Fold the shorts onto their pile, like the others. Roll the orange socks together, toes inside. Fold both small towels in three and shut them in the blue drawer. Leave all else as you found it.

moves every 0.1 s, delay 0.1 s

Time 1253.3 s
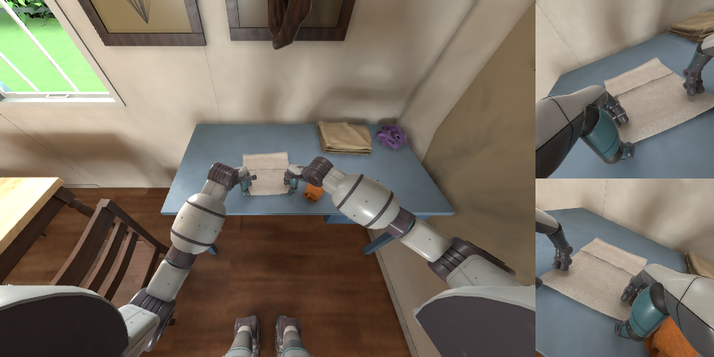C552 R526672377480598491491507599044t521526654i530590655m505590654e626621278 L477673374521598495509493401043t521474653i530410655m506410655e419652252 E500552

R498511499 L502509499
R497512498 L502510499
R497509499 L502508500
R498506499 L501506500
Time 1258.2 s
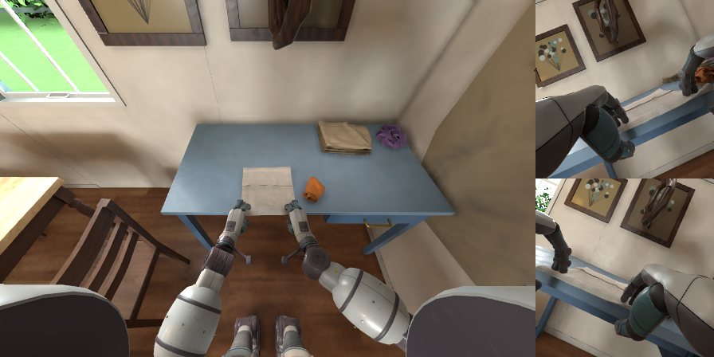C552 R525682345480574564500434575040t521529653i530587655m506590655e621638215 L477683345522574564499566425041t521472653i530412655m505409655e431648182 E500552

R500504499509500501500t500503500i500497500m500495500 L501504499509500500500t500499500i500501500m500501500
R500502500505500500500t500503499i500496499m500498499 Lt500495499i500504499m500503499
Rt501510498i500492499m500496499 Lt500499500i500502500m500502500e500500500
Rt500501500i500498500 Lt500498500
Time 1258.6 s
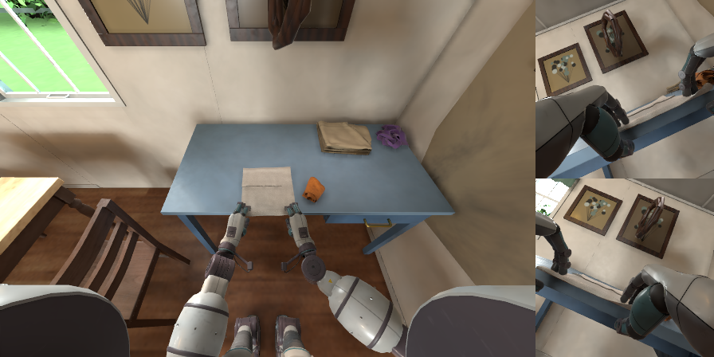C552 R524683345479565573500425566036t521531653i530586655m506588655e617639211 L477683345522565573499575434036t522469653i530414655m505412655e443648179 E500552

Rt500501500i500498500m500498500 Lt500494499i500506499m500504499e495500501
Rt499495501i500501500m500497500 L500502500500500500500t500501500i500501500m500502500
Lm500503500e494500501
Rm500496500 Li500499500m500503500
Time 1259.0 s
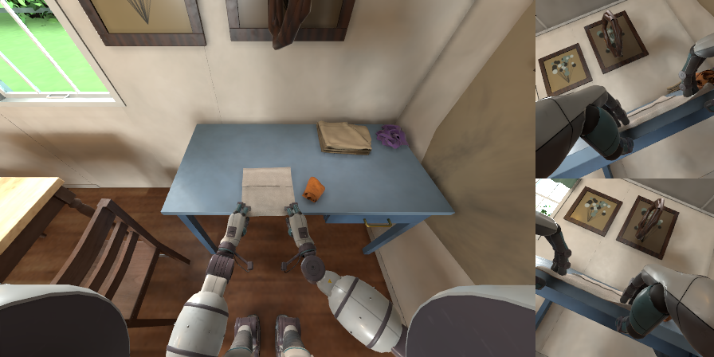C552 R524683345479564574500424565030t522535653i530584655m506587654e617639211 L477683345522564573499575434029t522464652i530417655m505413655e441648179 E500552

Lm501504500e494500501
Rm500496500 Lm501504499
Rm500496499 Lm501505499e493500501
Ri499499500m500495499 Lm500505499
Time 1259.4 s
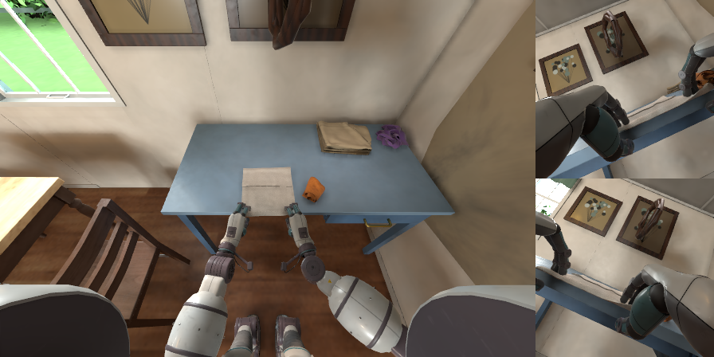C552 R524683345479564574500424565033t521532653i530585655m506586655e617639211 L476683345521564574500575434033t521468653i530415655m506414655e440648179 E500552

Li499501500m500505499
Le494500501
Ri500498500 Lm500506498
L500502500e491500502
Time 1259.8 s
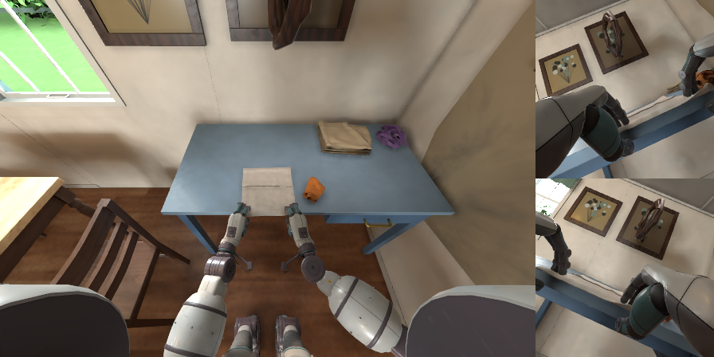C552 R524683345479564574500424565032t521532653i529585655m506585655e617639211 L476683345521564574500576434033t521468653i529416655m506414655e438648180 E500552

Rm500495498 Le491500502
hold
R500502500501500500500t500503500i500497500m500497499 L501502500501500500500t500498501i501504500m500502500e484500505
R501502500504500500500t500504499i500496499 L501501500504500500500t500498500i501502500e470499509
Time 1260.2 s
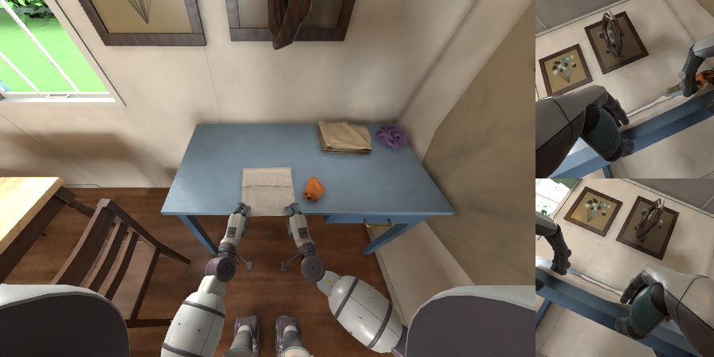C552 R524683345479564574500424565032t521532653i529584655m506585655e617639211 L476683345521564574500575434032t521468653i529416655m506415655e434648180 E500552

R500502500505500500500t500501500i500498500m500499500 L500502500506500500500t500494499i500505499m500503499e464499512
R500500500505500500500t500502500i500495500m500499500 L499501499505500499500t500498500i500503500m500501500
R500500499503500501500t500502501i500495500m500501500 L500500499504500499500t500496500i500506500
R500498499t500503500i500493499 L501497499
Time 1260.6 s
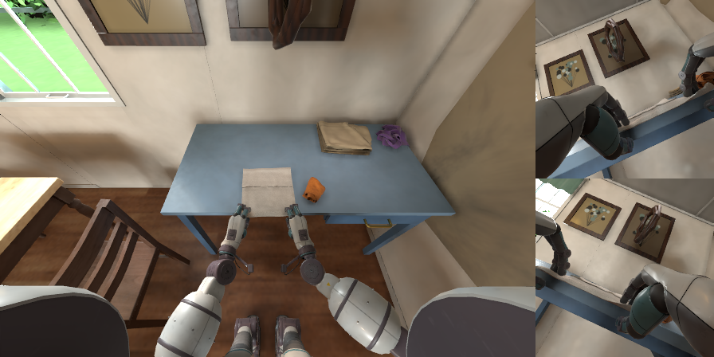C552 R525682344479560577499421561028t521535653i529582655m506584654e617640211 L477683344521560577500579439027t522464653i530418655m506416655e423647183 E500552

R500498499t500504500i500492499 L500497499t500496500i500507499
R500497498500500500500t500505500 L500497499t500496500i500507499
R500497498i500494500 L500497499i500507500
R500498499t500504500i500495500 L500497499t500496500
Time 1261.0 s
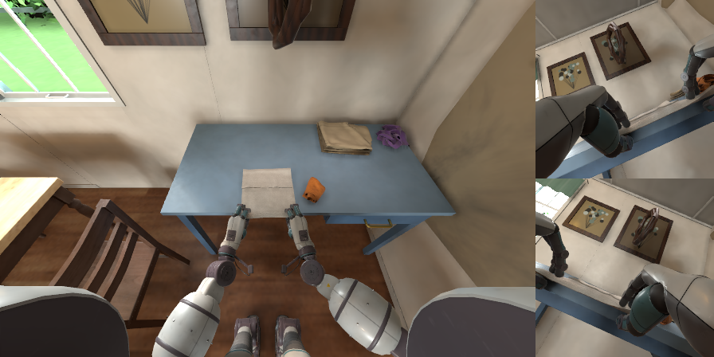C552 R524681344479558579500420559021t521539653i529575655m506585655e617639210 L477681344521558579500581441020t522460653i530424655m506416655e421647183 E500552

R500498500t500504500i500494500 L500498499t500496500i500505500
R500498499t500504500i500493500 L500498500i500507500
Rt500504500i500493499 L500498500t499496500i500507500
R500499499t500505500i500491499 Lt499496500i500507499
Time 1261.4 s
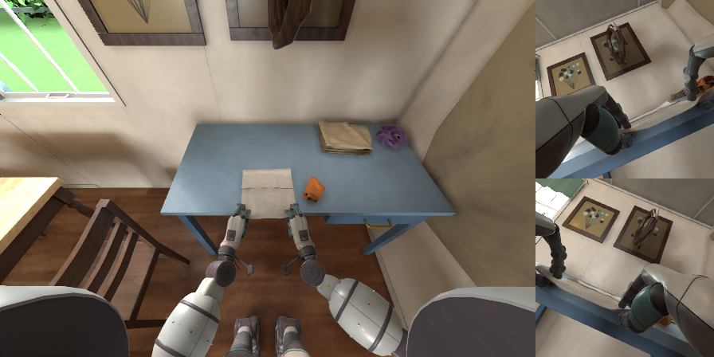C552 R524680344479558579500420559015t522543653i529571655m506585655e617639210 L477680343522558579500581441014t522457653i530429655m506416655e422647182 E500552

Rt500506500i500493499 Lt500495500i500508499
Rt500507499i500496498 Lt500494500i500506499
Rt500506498i500492498m500499500 Lt500494498i499507498m500502499
Rt500513496i500488496m500496499 Lt501487496i499512496m500505499
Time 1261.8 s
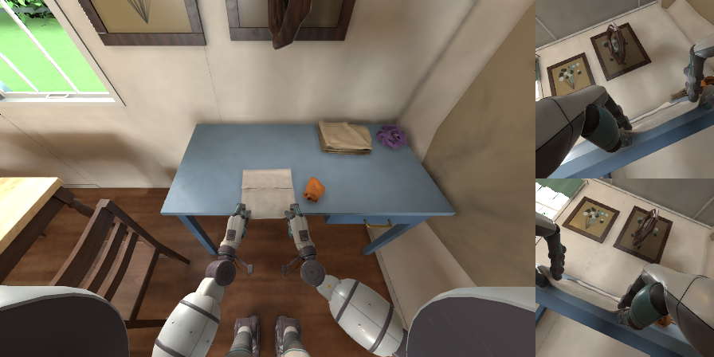C552 R524679343479558579500420559012t522544655i530568656m506585655e618639210 L477680343522558579500581441011t521456654i531433656m506416655e422647182 E500552

Rt501519493i499484494m500494498 Lt502481493i498516494m500508498
Rt501521493i499482493m500494498 Lt502480493i499516494
hold
R500501500
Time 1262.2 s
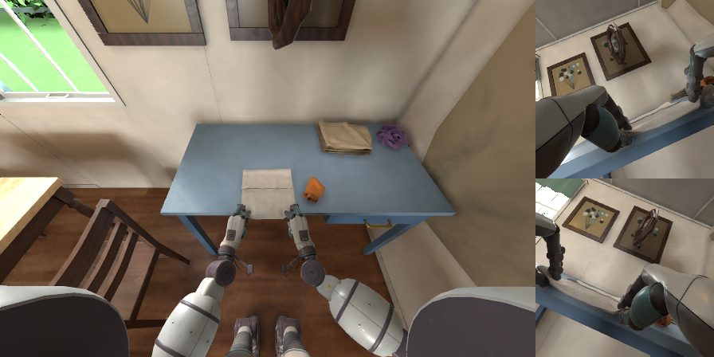C552 R524679343479558579500420559007t521546654i530567656m506580653e618639210 L477680343522558579500581441006t521455654i530434656m506423653e422647182 E500552

hold
L500500499i498516494
R500500500 L500499499
hold
Lt502480494
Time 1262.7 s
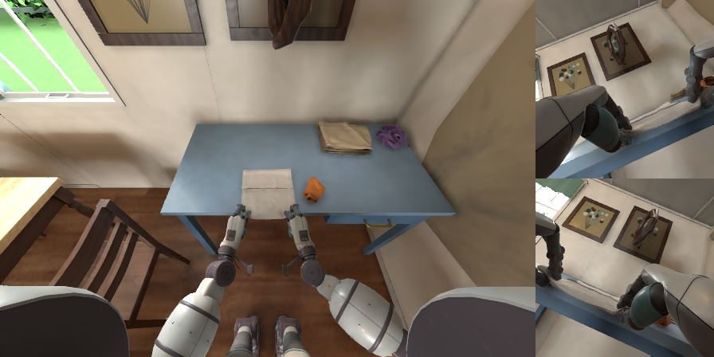C552 R524679343479558579500420559005t521547654i532567656m506579653e618639210 L477680343522558579500581441005t521455654i531434656m506424653e422647182 E500552

hold
Lt502480493
Lt502480493i498517494m500501500
Le509500497
Le517501494
L500500500e520501493
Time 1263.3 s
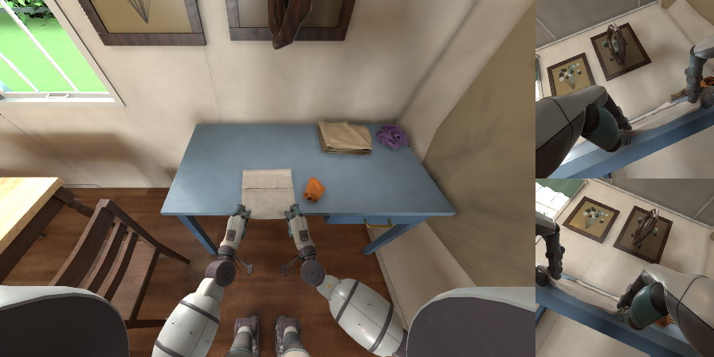C552 R525680343479558579500420559005t521547654i532567656m506579653e618639210 L477680343522558579500581441005t520455654i529434656m506425653e423647182 E500552

Lt503479493e519501493
Le517501495
Le516500495
Le514500497
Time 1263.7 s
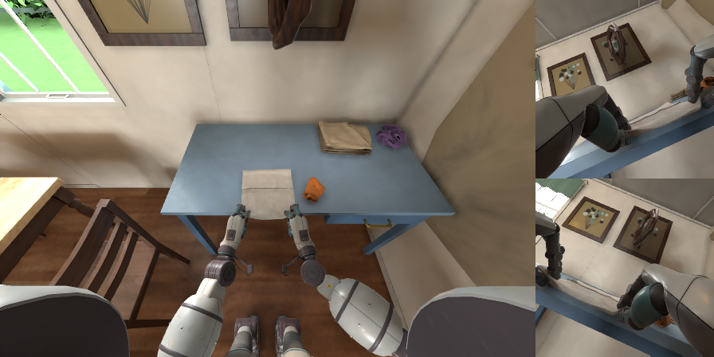C552 R524680343479558579500420559005t521547654i532567656m506578653e618639210 L477680343522558579500581441005t520455654i529434656m506425653e431647179 E500552

Le514500497
Le513500496
Le513500497
Le512500498
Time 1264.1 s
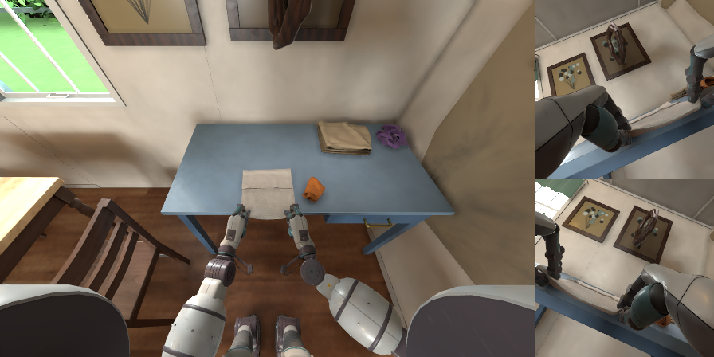C552 R524680344479558579500420559005t521547654i532567656m506578653e617639210 L477680344522558579500581441005t520455654i529434656m506425653e436647178 E500552

Le512500498
L499501500e512500498
R500498502499500499500 L500498502498500501500e509500499
R500488507494500499500 L500488506493500501500
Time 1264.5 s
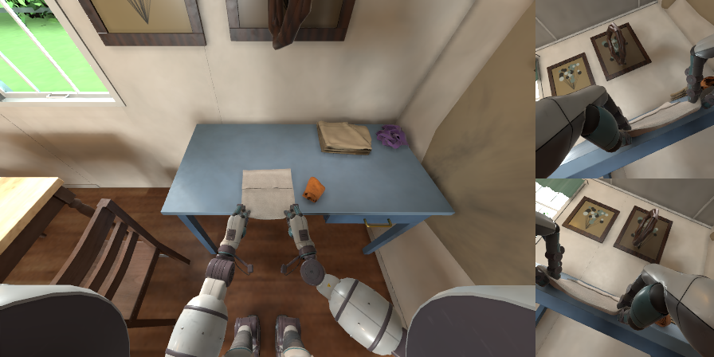C552 R524680344479558579500420559005t521547654i532567656m506578653e618639210 L477680344522558579500581441005t520455654i529434656m506425653e441647177 E500552

R500477512489501500500 L500477512488500501500
R500472515485501500500 L499472515485500500500e483506516
R499473516484500500500 L499474516484500500500e480508523
R499476517484499500500 L499476516484499501500e479509529
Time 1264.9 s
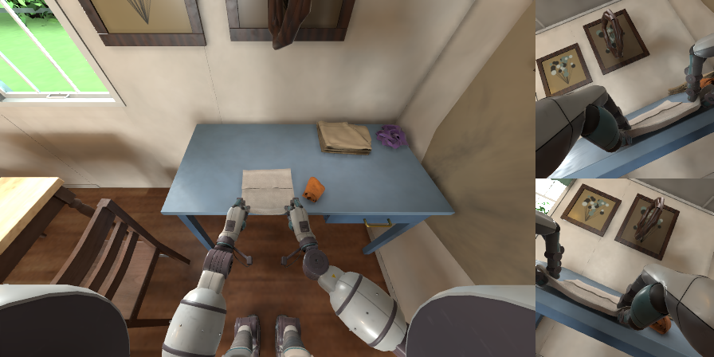C552 R525673348480568571501428569005t521547653i532567656m506578653e617639211 L477673347521568570499572430005t520455654i528434656m506425653e439649181 E500552

R500477518484499500500 L500476518484500501500e479511537
R500480519483500500500 L500479518483500500500e475511545
R499481519482500500500 L499481520483500500500e470510553
R498480522483500500500 L499480522484500500500e475508560
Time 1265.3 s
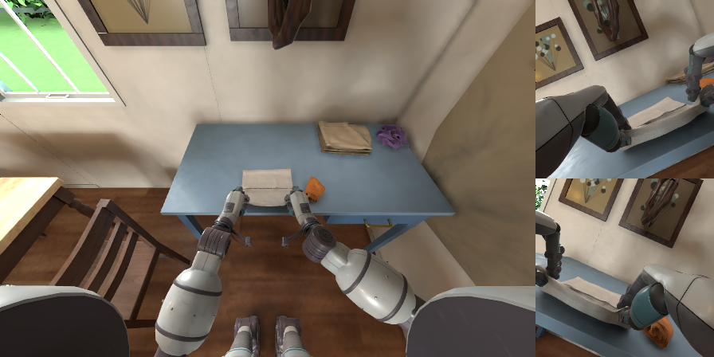C552 R524665353480582554500445583005t520547653i532566656m506578653e625635228 L476665353521582553500554416005t520455654i528435656m506425653e430652194 E500552

R499482523483500500500i497483494 L498482523483500500500
R500485524482500500500 L499484523482500500500
R500485524482499500500 L500485524482500501500m500501500
R499489525482499500500m500499500 L500489524482501501500
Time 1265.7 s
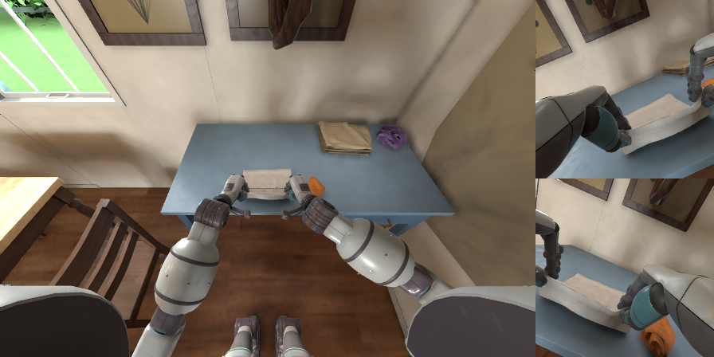C552 R524658362480592534501465594005t519547653i530566656m506578652e628631249 L476658361521592533500534406005t519456654i528435656m506425653e424656218 E500552

R499492525482500500500 L499493525482501500500
R499496525482500500500t504519494 L499496525482500500500
R499498525482500500500 L500498525482500500500e495490562
R500501526482500500500 L500500525482500501500e487485562
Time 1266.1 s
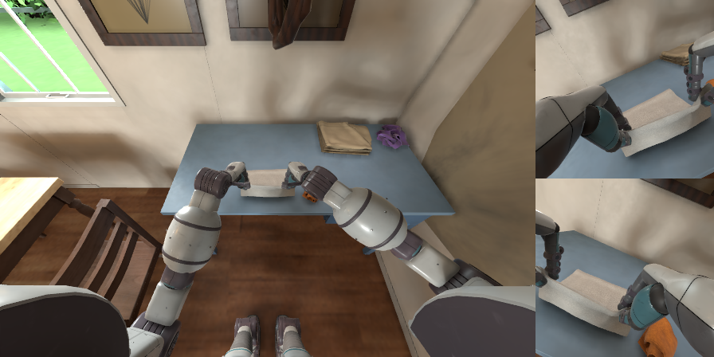C552 R524655370480597511500489599005t519547654i530565656m506578653e625627267 L476655370521597510500510401005t519456654i528435655m506426653e426656242 E500552

R500501526482500500500 L497502526482499501500e491484558
R499502526482499500500 L498503525482499500500t504478493
R499503526483499500500 L499503525482499500500
R500504526483499500500t505520493 L500503525483499500500e502480550
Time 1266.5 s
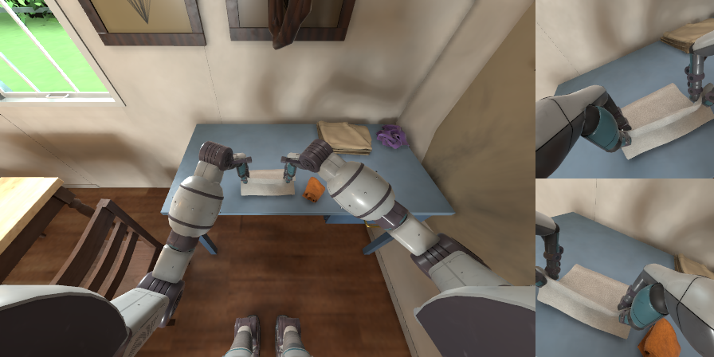C552 R523656379480597486500514599005t518546654i530565656m506578653e618624283 L476656379520597486501485401005t519456654i528435655m506426653e424650266 E500552

R500505525483499500500 L500504525483499500500e494476549
R499507525483499500500 L498508525483499500500e498476545
R498510526483499499500 L498511525483499500500e507478542
R499514526484499499500 L499515524484499499500e505477539
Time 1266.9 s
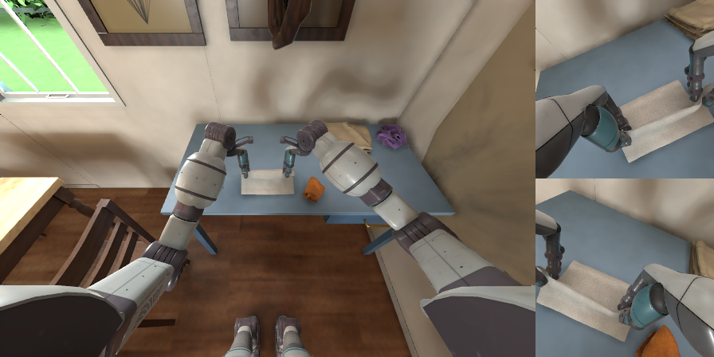C552 R523658389480591463498538593005t518546654i530565656m506578653e608620298 L475658388521591463502462408005t519456654i528436655m506426653e424641285 E500552

R500517525484500499500 L499517524484499499500e500474539
R500517522486500499500 L498517523486499500500e496471537
R499516520487500499500 L499516520487499500500e499472534
R499515517489500499500 L499514516489499500500e503477528
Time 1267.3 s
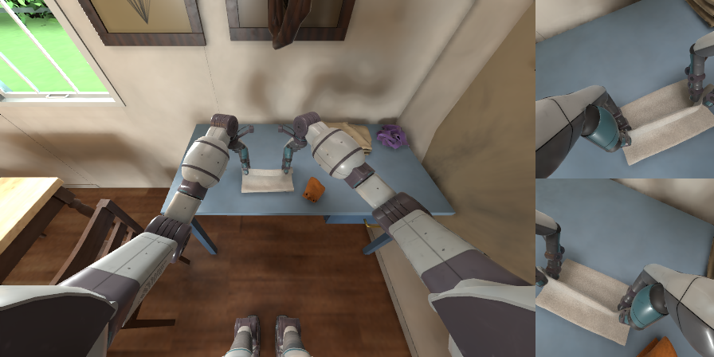C552 R523664397481580442498558581004t518546654i530565656m506578653e595615310 L475664396522579443502441419005t519456654i528436655m506426653e425631301 E500552

R500513514490500500500 L499512513491499500500e504479524
R500512511492500500500 L500512511492500500500e504481521
R500508510494500499500 L499509510494500500500e503482518
R500507505
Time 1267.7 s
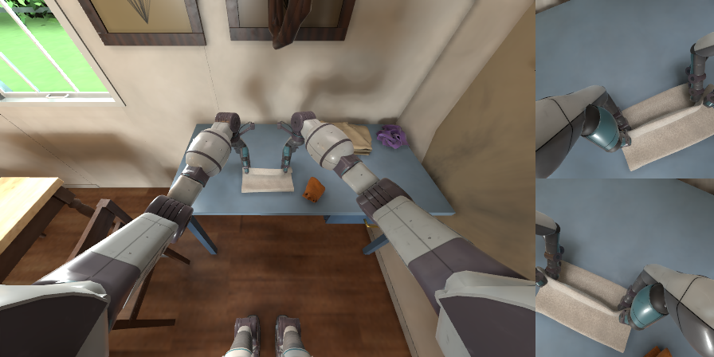C552 R523669402481571432498569572004t518546654i530565656m506578653e585611319 L475669401522571433503431428005t519456654i528436655m506426653e426621312 E500552

hold
L500499500
L500500499500500500500
L500500500
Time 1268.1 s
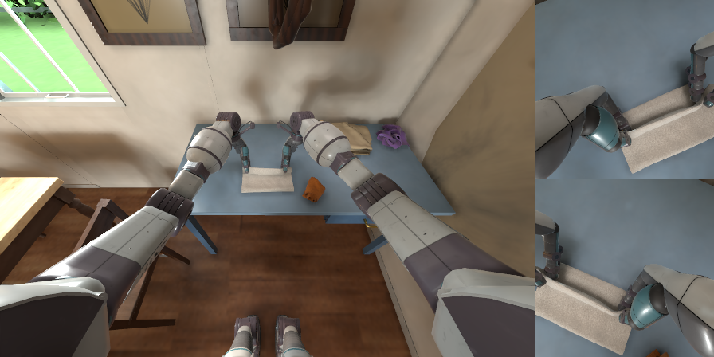C552 R523670405482568429498572569004t518546654i530565656m506578653e582609321 L475671403522568430502428431005t519456654i528436655m506426653e427619314 E500552

hold
hold
L500500500
hold
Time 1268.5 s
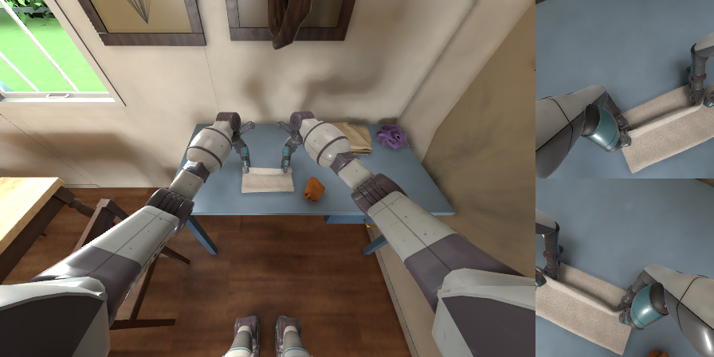C552 R523671404482568429498572570004t518546654i530565656m506578653e582609321 L475671403522568430502428431005t519456654i528436655m506426653e427619314 E500552

L500501500
hold
L500501500
hold
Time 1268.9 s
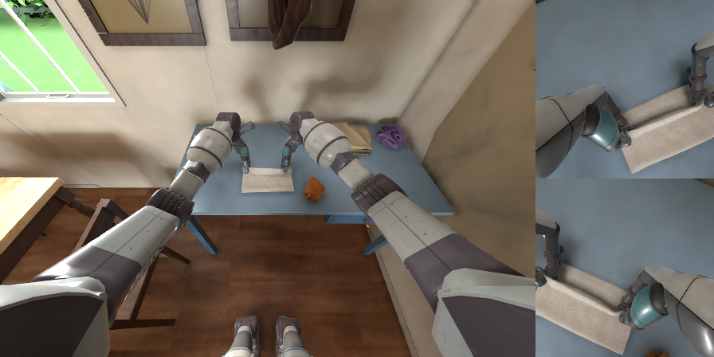C552 R523670405482568429498572570004t518546654i530565656m506578653e582609321 L475671403522568430502428431005t519456654i528436655m506426653e427619315 E500552

hold
R500500503499499501500 L500500503
R499501506 L500501506500499499500e497494505
R499501508 L500501508e495491507
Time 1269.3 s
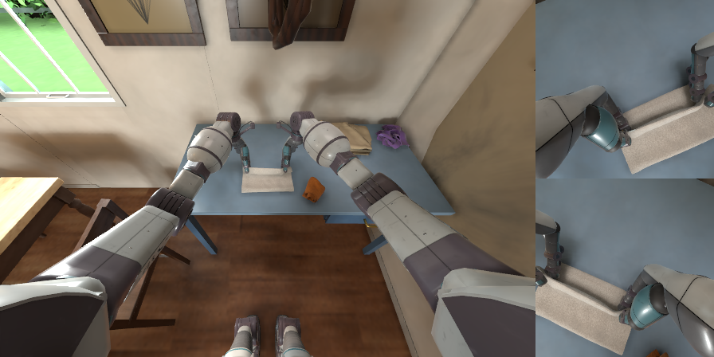C552 R523670405482568429497572569004t518546654i530565656m506578653e581609321 L475671404523568430502428431005t519456654i528436655m506426653e427619315 E500552

R499501507 L499502508e495491507
R500500506 L501501506e499493505
R501500504 L501500504
hold
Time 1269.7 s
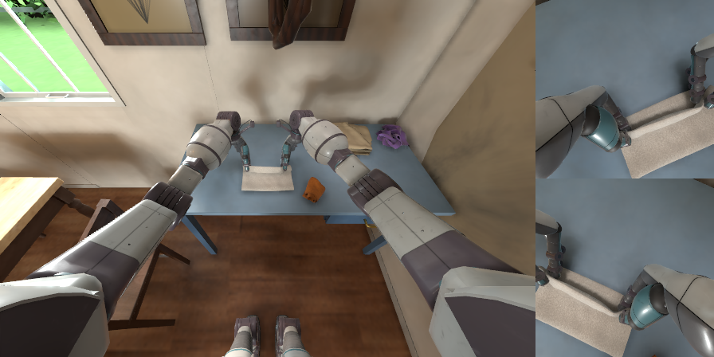C552 R522671407482567428497572569004t518546654i530565656m506578653e579607323 L475671406524568430502428431005t519456654i528436655m506426653e426615317 E500552

R500500500m500499500 L500500500
R499499499501500500500t504515495i500490496m500498500 L499499499501500500500t504482494i501509496m500501500
R499498499t504506498i500499498m500495501 L499498499t503490497i501501499m500503501
R500498498502500500500t503496500i500509500m500497502 L500498497501500500500t503500499i501494499m500501502
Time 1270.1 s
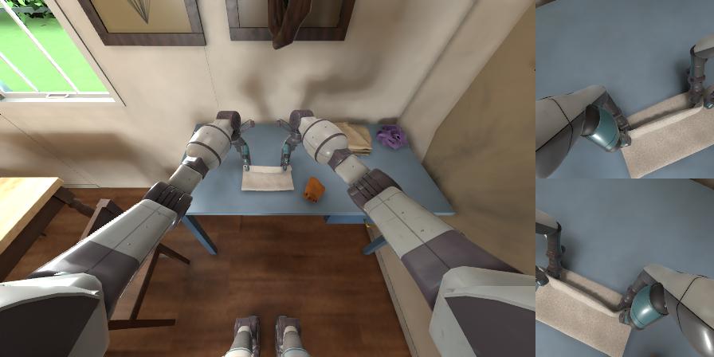C552 R522670408482568429497572570004t518547653i530566656m506576653e579607323 L475671406523568431502428430005t519456654i529435655m506426653e426615318 E500552

R501498497t503498500i499505499m500495502 L501497497502500500500t502499499i500493500m500503501
R501497497502500501500t504494500i499507498m500499501 L500497497t502503499i500491499m500499501
R500497498502500501500t502498500i500502499m500499500 L500497498502500500500t502501499i500495499m500501500
R500497501504500500500t500496500i500504500m500504500 L499497502504500500500t501505500i500495499m500496500
